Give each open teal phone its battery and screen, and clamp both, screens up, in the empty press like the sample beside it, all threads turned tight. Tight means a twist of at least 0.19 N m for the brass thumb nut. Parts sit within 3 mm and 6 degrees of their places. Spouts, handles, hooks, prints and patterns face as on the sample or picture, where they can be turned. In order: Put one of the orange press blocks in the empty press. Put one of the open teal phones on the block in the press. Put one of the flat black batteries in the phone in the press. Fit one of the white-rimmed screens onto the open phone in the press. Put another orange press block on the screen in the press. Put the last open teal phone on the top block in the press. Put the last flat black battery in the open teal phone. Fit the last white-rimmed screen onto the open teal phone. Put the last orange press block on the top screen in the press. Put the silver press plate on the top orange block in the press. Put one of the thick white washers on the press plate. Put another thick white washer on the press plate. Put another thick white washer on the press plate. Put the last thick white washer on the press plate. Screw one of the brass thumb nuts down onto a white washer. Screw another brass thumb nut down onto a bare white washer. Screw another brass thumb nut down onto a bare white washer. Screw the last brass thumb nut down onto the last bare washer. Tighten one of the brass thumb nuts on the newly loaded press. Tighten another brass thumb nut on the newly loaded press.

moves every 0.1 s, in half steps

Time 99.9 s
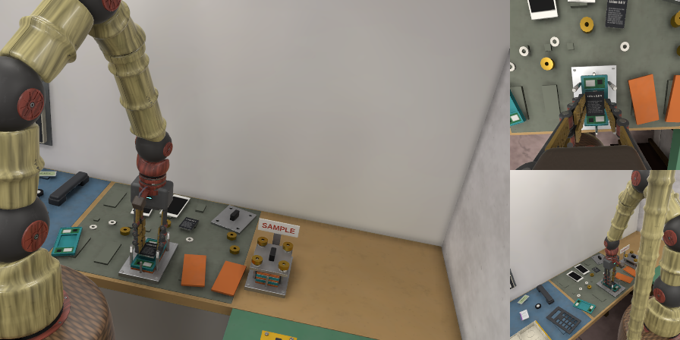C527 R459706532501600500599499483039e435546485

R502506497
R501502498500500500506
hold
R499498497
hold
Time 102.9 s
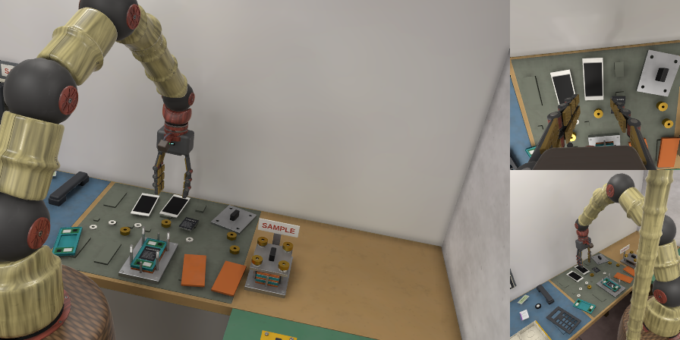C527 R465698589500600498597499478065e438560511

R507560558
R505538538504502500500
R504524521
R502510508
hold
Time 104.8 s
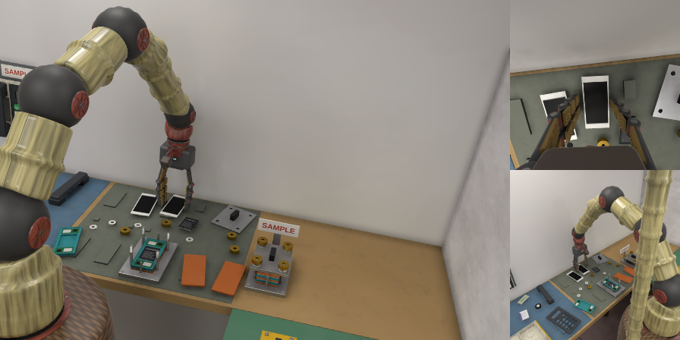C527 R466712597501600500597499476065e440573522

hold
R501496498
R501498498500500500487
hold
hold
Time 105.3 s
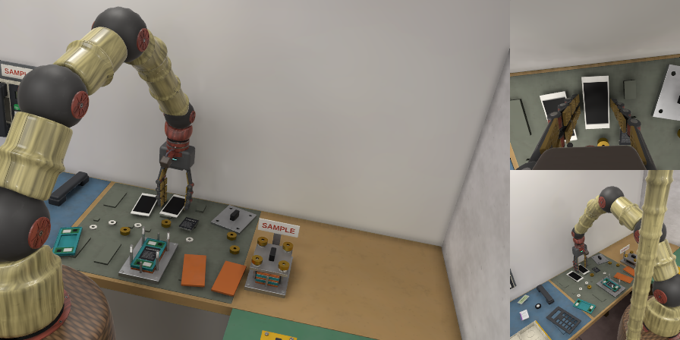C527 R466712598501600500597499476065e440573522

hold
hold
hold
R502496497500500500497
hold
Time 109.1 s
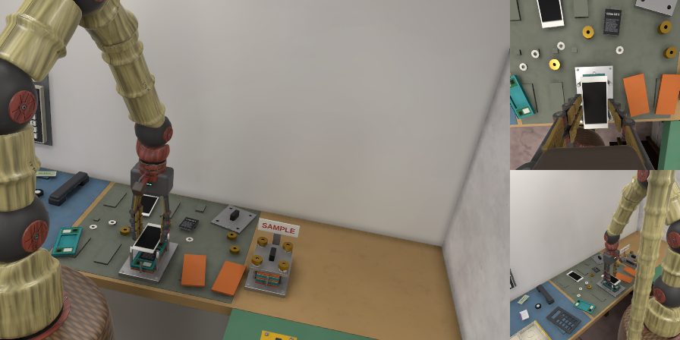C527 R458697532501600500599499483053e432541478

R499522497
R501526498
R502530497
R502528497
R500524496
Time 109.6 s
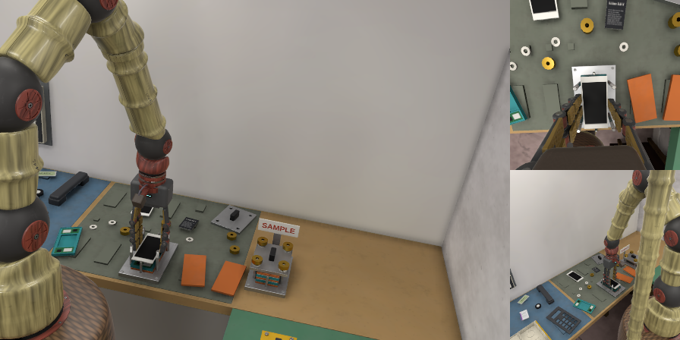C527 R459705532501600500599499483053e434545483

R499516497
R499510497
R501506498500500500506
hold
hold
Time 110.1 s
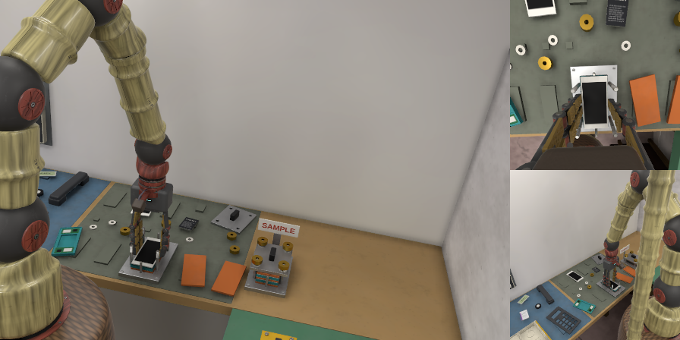C527 R459707532501600500599499484055e436547486

hold
hold
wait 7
R508490495
R517480492502496501500
R534466490502492501500
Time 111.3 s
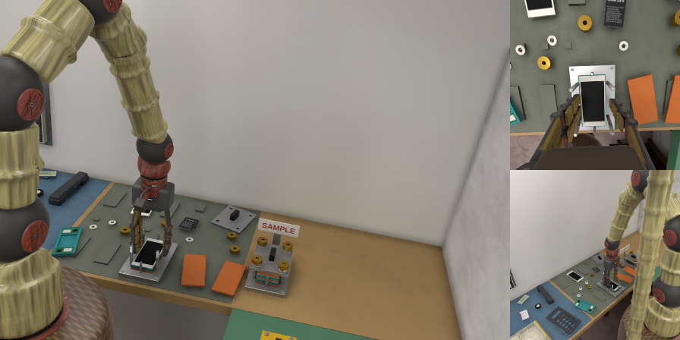C527 R460706531501600500599499485059e436546484

R551458486500490500500
R570464482500486500500
R580478476500484500500
R582488477500484500500
R575494480500484500506
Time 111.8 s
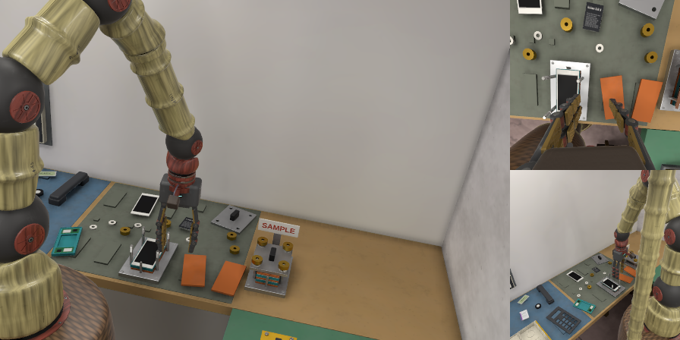C527 R478699527500600501600500497059e442544478

R560502483499488497500
R542510486499492497500
R522522490
R509532496
R504530498500498500500
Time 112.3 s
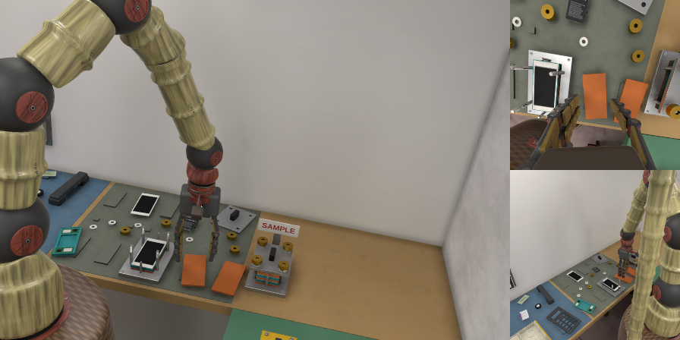C527 R488704524500600500600500504066e449548480

R501520498
R499508497501500498500
hold
hold
hold
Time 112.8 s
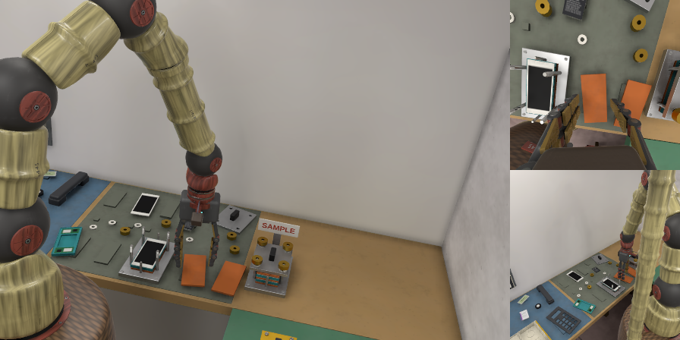C527 R488707524501600501600499504065e450549482

hold
hold
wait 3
R498502499
R498508499
R498518499
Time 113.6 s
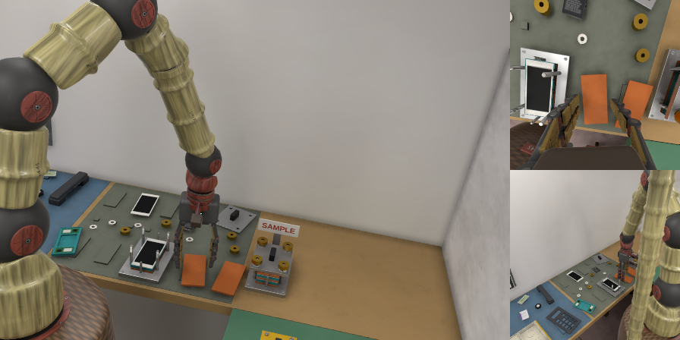C527 R488708524501600500600499504065e451550482

R499522497
R499520497
R499512497
hold
hold
R501496498500500500489
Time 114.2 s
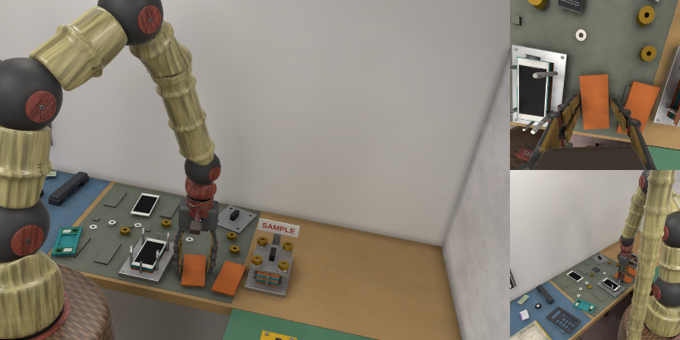C527 R488712524501600500600499504065e453553485

hold
R500498500
hold
hold
hold
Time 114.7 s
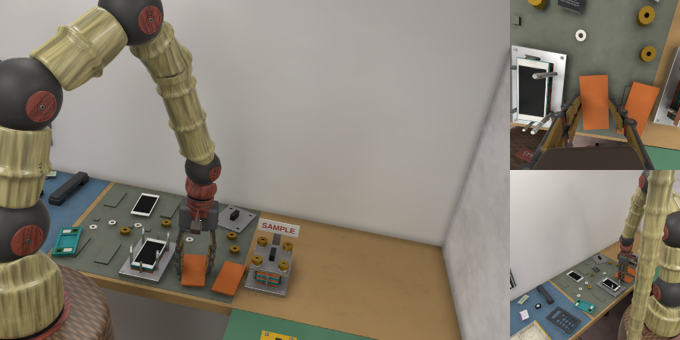C527 R488713524500600500600500504057e453553485

R499498497500500500496
hold
hold
hold
R499490497
R499480497
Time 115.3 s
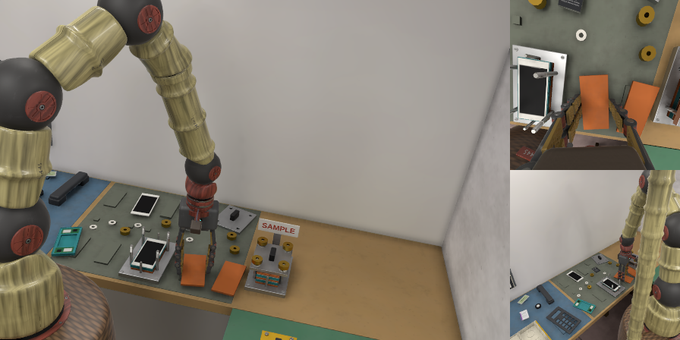C527 R488712524500600500600500504056e453553484

R498462499
R493446500
R482434503500504500500
R468432506500508500500
R449442511500512500500
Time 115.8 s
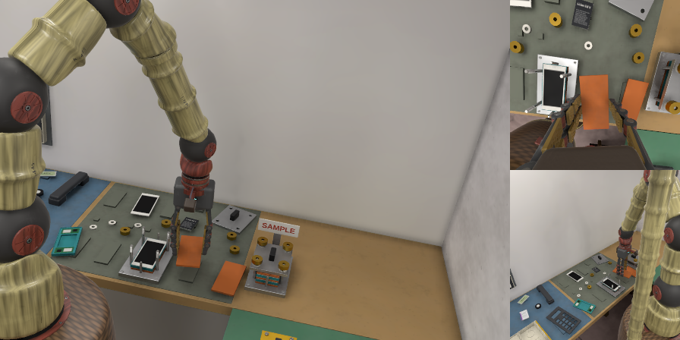C527 R483697526501600501600499500056e444545478

R432458515499514502500
R420476519499516502500
R417488520501518503500
R427496516501516503500
R441500513501514503500
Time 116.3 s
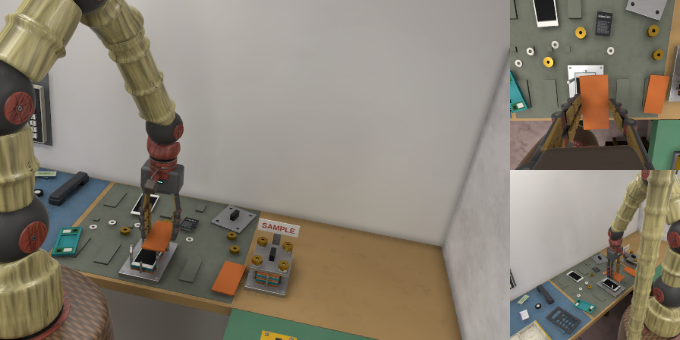C527 R463693530501600500599499486056e433540475

R460504508
R476508504502506501500
R489506498
Re508500514
R499498497
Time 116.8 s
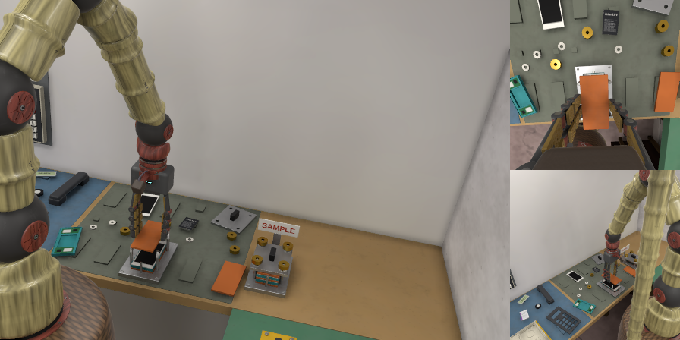C527 R458695531500600500598500482056e431540477

hold
hold
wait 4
R501500498500498500500
R501502498
R501508498
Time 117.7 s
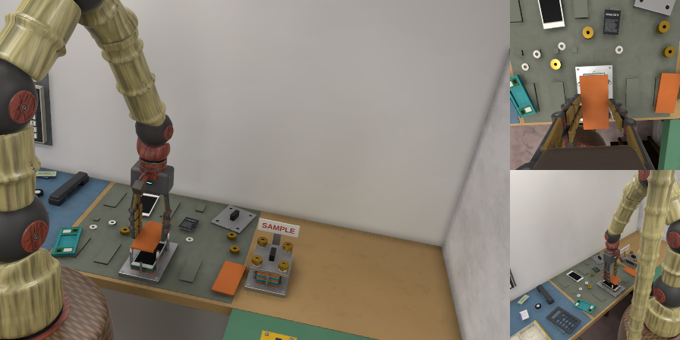C527 R458695532500600500598500483056e432541477

R501514498
R501522498
R501528498
R501530498
R500528496
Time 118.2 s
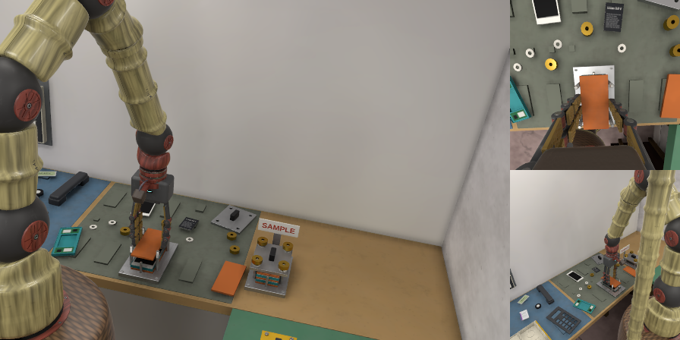C527 R459702532500600500598500483056e434544482

R500522496
R500518496
R499512497
R499506497500500500510
R501500498500500500506
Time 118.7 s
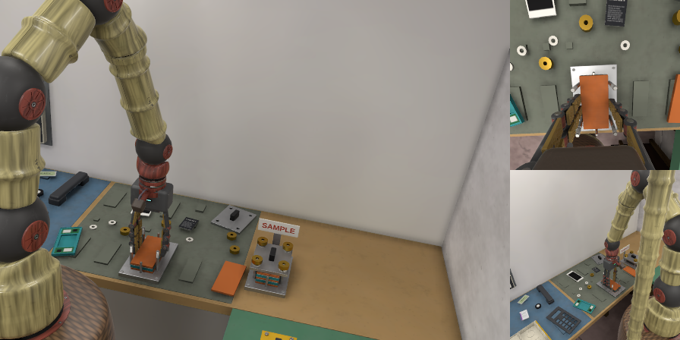C527 R459707532500600500598500483056e436547486

hold
hold
hold
hold
hold
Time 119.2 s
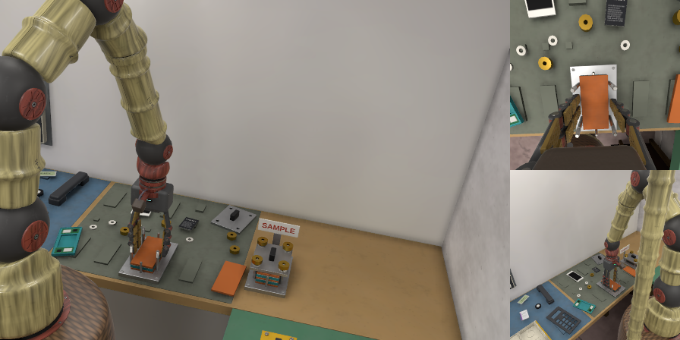C527 R459707532500600500598500483063e436547486

hold
R499490497
R499482497500500500503
R494474499
R486474501500498500500
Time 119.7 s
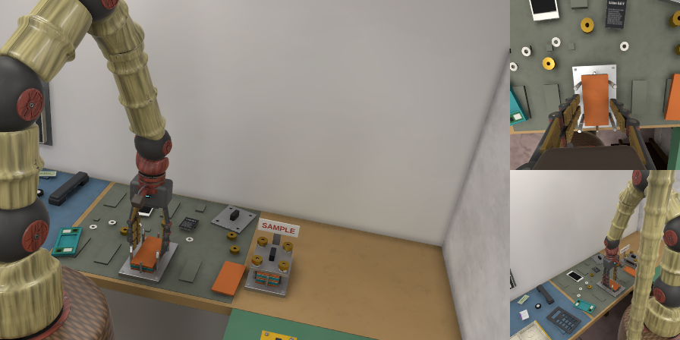C527 R458704532500600500598500483063e435545484

R470482503500494500500
R455490505499492497500
R435496510499490497500
R420498512499488497500
R407498514499486497500
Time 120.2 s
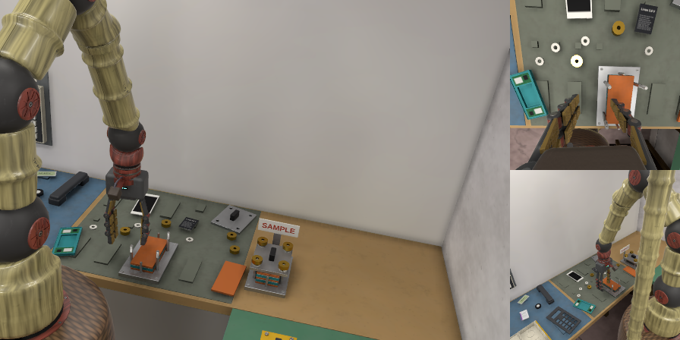C527 R442702535503600499600497492066e426543483

R399498516499484497500
R394498517499484497500
R394498517499484497500
R402498515499486497500
R413498512498486499500
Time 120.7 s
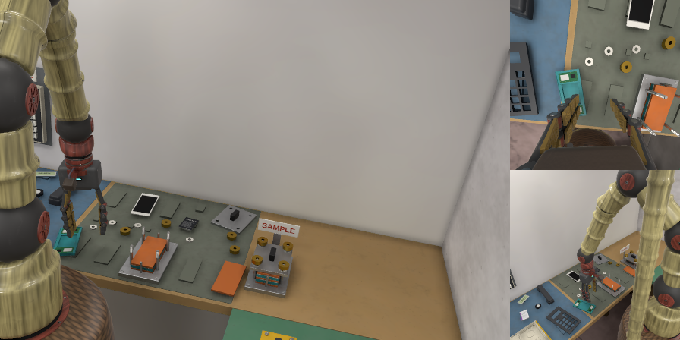C527 R415703540508600499599492506066e412544486

R428504510498488499500
R444512508500492500500
R462516505500494500500
R477514503
R491508499
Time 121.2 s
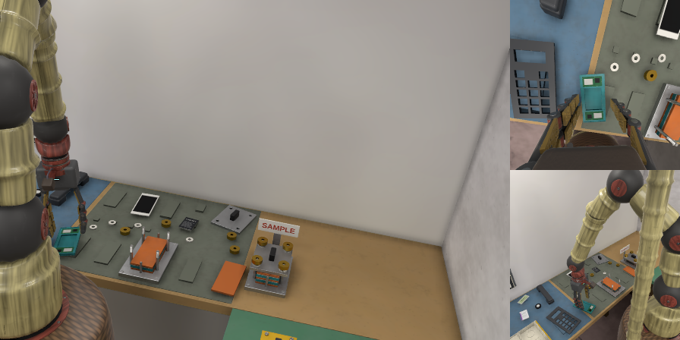C527 R403706542510599499599490512066e405547490

hold
R501496498
hold
hold
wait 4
R499502497
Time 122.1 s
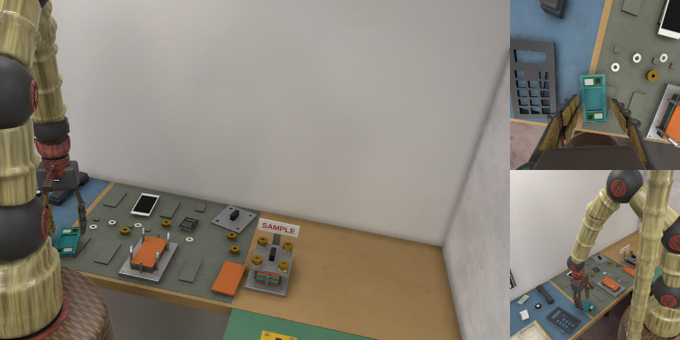C527 R403706542509600499599491512066e405547490

R499508497
R499518497
R501524498
R501520498
R501512498500500500500
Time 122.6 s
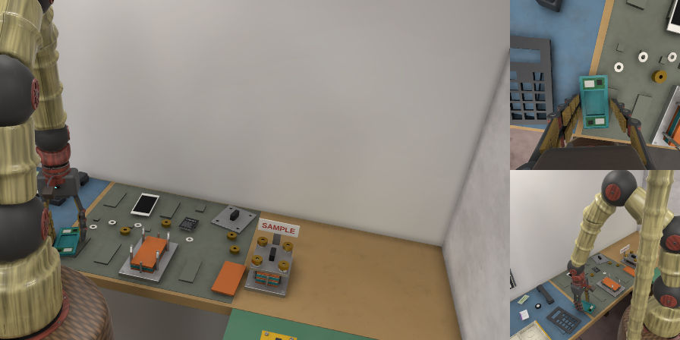C527 R403712542509600499599491512066e404550494

R499504497
hold
hold
R501496498500500500489
hold
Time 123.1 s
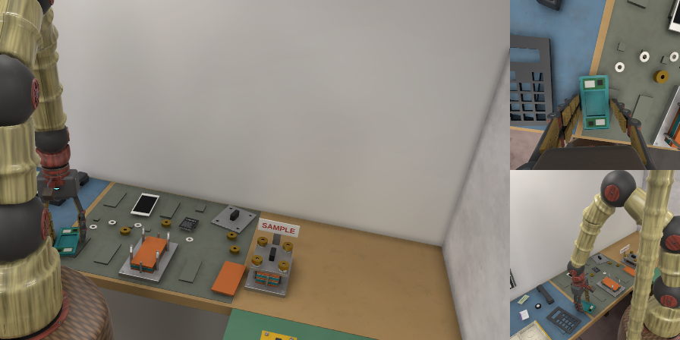C527 R403712542509600498599491512066e404551495

hold
hold
hold
hold
R502498497500500500496
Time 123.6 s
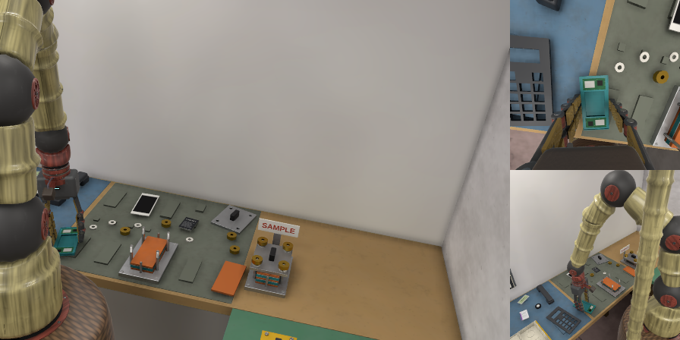C527 R403712542509600498599491512057e404551495

hold
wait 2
R502490497
R505480496
R517462496502502501500
R530448493501504503500
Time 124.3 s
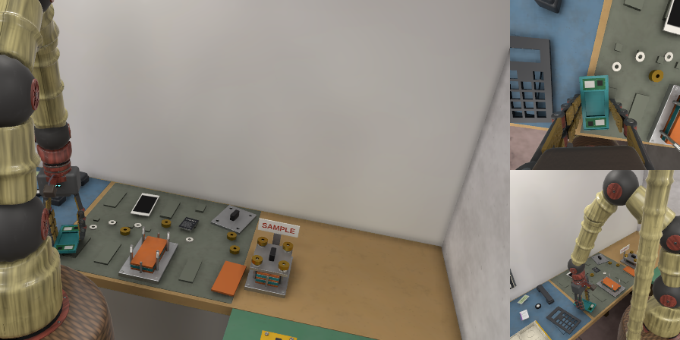C527 R404709542509600499599491511057e405548492

R548436487501508503500
R565432486501510503500
R582440485501512503500
R595456483502516501500
R604474479502516501500
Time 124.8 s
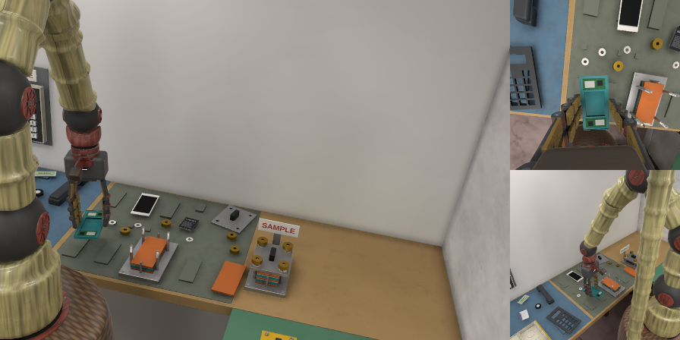C527 R423694538505600499600495501057e415540479

R607486479501516503500
R607494479501516503500
R601496480502516501500
R589498482502514501500
R575496485502512501500
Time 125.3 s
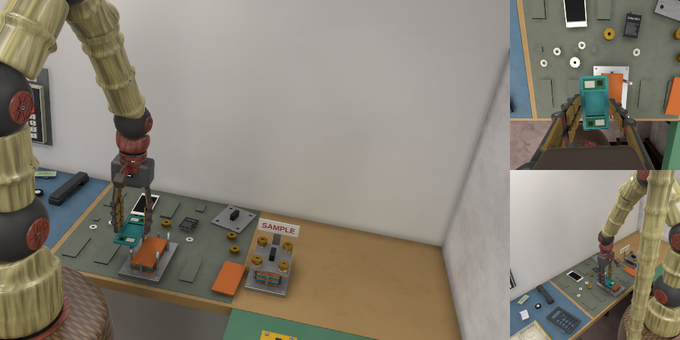C527 R449693533501600500599499487057e427539476

R557498488500510500500
R540498492500506500500
R522504495
R511506497
R504504498
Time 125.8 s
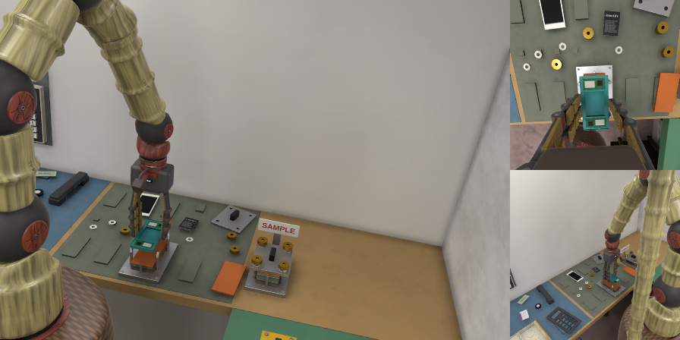C527 R458694532500600500598500483057e431540477

hold
hold
R501498498500502500500
R501498498
hold
hold
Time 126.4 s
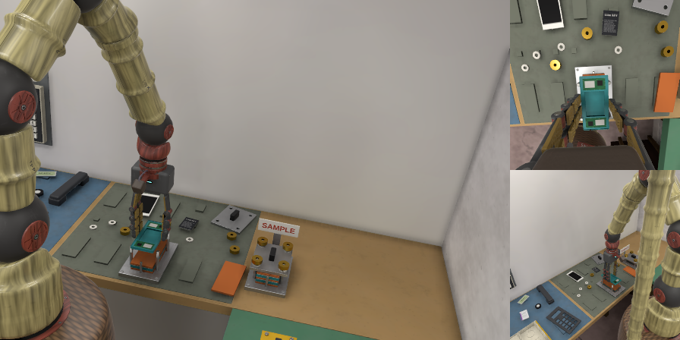C527 R459695532501600500598499482057e431540477

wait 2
R501500498500498500500
R501504498
R501512498
R499518497
R499526497
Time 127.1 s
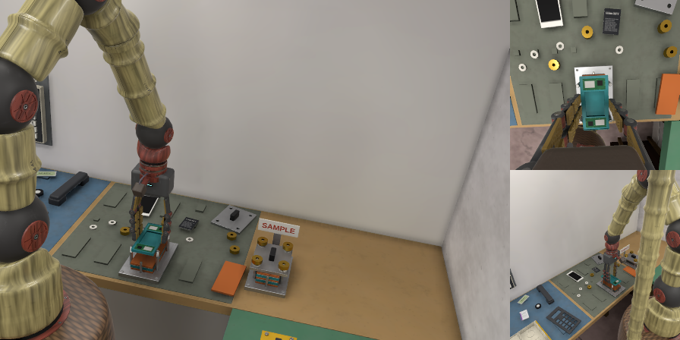C527 R459698532501600500598499483057e433542479

R499530497
R501528498
R500522496
R502514497
R500508496500500500510
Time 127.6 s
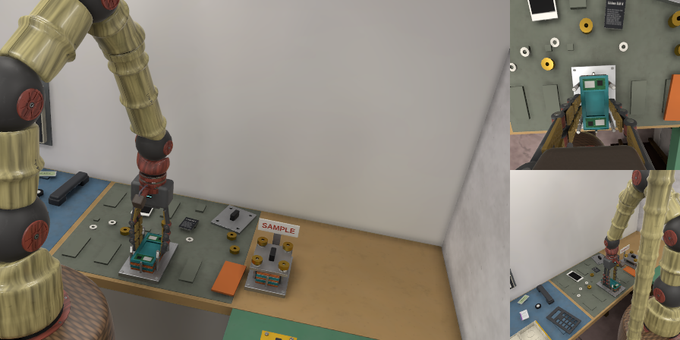C527 R459705532501600500598499483057e435546484

R501502498500500500506
hold
hold
hold
hold
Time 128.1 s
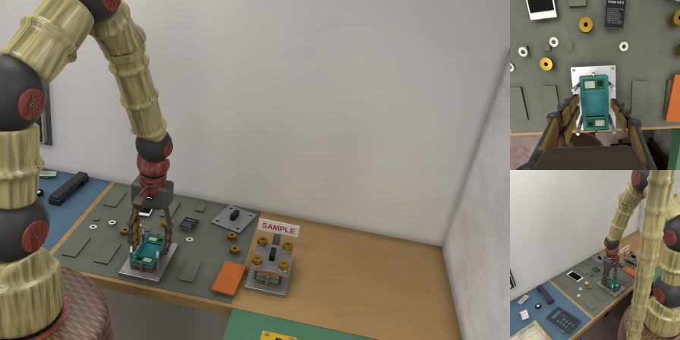C527 R459706532501600500598499483064e435546485

hold
hold
R499488497
R499478497502500501485
R499464497
